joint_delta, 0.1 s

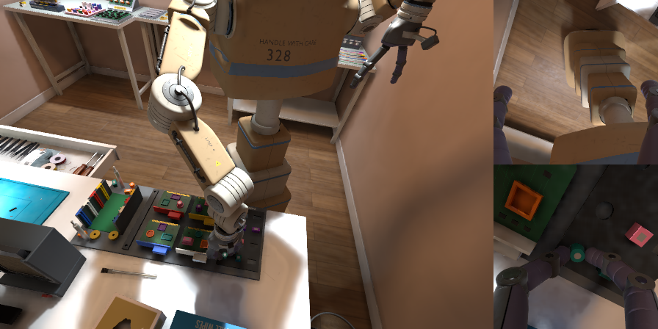R joints 71 28 -105 55 -61 -1 30, 443 -326 30, 1 0 -100, 0 100 0, 13, tips 0 -13 147, 0 16 147. L joints 144 19 -103 119 -69 46 -77, 281 144 438, 0 0 -100, 0 -100 0, 126, tips 0 75 146, 0 -74 147. Torso joints 566. Base. Camera 682 -431 689, -61 33 -72, 38 92 11

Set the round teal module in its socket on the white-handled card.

R502502501504498500501487t500509495i500487494 B500500500
